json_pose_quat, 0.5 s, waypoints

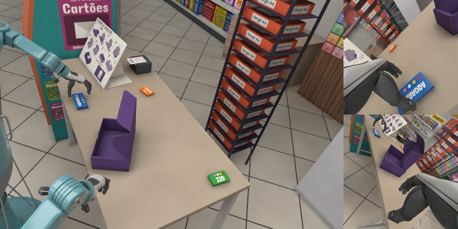R 467 -296 132, 0 0 -100, 65 76 0, 62, tips 15 8 124, 21 85 125, 4 85 125. L 438 389 65, 0 0 -100, -98 -17 0, 82, tips 15 2 125, 21 -95 126, 4 -95 126. Base. Camera 483 -767 897, 31 70 -64, 95 -30 13
{"right": {"position": [0.467, -0.296, 0.132], "rotation": [0.003, -0.344, -0.939, 0.000], "gripper": 0.062, "thumb": [0.015, 0.008, 0.124], "index": [0.021, 0.085, 0.125], "middle": [0.004, 0.085, 0.125]}, "left": {"position": [0.438, 0.389, 0.065], "rotation": [0.002, 0.766, -0.642, 0.000], "gripper": 0.082, "thumb": [0.015, 0.002, 0.125], "index": [0.021, -0.095, 0.126], "middle": [0.004, -0.095, 0.126]}, "base": [0.000, 0.000, 0.000]}

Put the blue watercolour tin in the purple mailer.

{"right": {"position": [0.467, -0.297, 0.132], "index": [0.021, 0.084, 0.126], "middle": [0.004, 0.085, 0.126]}, "left": {"position": [0.437, 0.393, 0.046], "gripper": 0.075, "thumb": [0.015, -0.002, 0.125], "index": [0.021, -0.091, 0.126], "middle": [0.004, -0.090, 0.126]}, "base": [0.000, 0.001, 0.000]}
